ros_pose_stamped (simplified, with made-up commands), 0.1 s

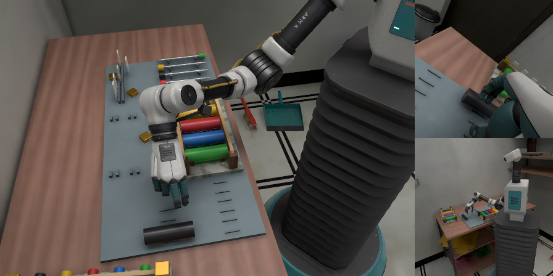R 568 -260 921, 8 12 -99, 64 76 14, 44, tips 15 17 125, 24 76 126, 7 76 125, -10 40 66, -22 39 60. Base. Camera 884 100 1621, -52 -44 -73, -64 77 -1
pose: {position: {x: 0.5678, y: -0.2601, z: 0.9213}, orientation: {x: 0.340, y: 0.938, z: 0.069, w: 0.018}}
gripper: {position: 0.0437}
thumb: {thumb_x: 0.0151, thumb_y: 0.0173, thumb_z: 0.1249}
index: {index_x: 0.0237, index_y: 0.0760, index_z: 0.1258}
middle: {middle_x: 0.0065, middle_y: 0.0760, middle_z: 0.1254}
ring: {ring_x: -0.0095, ring_y: 0.0400, ring_z: 0.0655}
little: {little_x: -0.0216, little_y: 0.0391, little_z: 0.0599}
base: {forward: 0.0000, left: 0.0000, turn_left: 0.000}

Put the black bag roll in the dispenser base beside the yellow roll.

pose: {position: {x: 0.6121, y: -0.2464, z: 0.9068}, orientation: {x: 0.341, y: 0.935, z: 0.093, w: 0.032}}
gripper: {position: 0.0436}
thumb: {thumb_x: 0.0149, thumb_y: 0.0170, thumb_z: 0.1248}
index: {index_x: 0.0237, index_y: 0.0762, index_z: 0.1258}
middle: {middle_x: 0.0065, middle_y: 0.0764, middle_z: 0.1254}
ring: {ring_x: -0.0095, ring_y: 0.0399, ring_z: 0.0652}
little: {little_x: -0.0214, little_y: 0.0391, little_z: 0.0595}
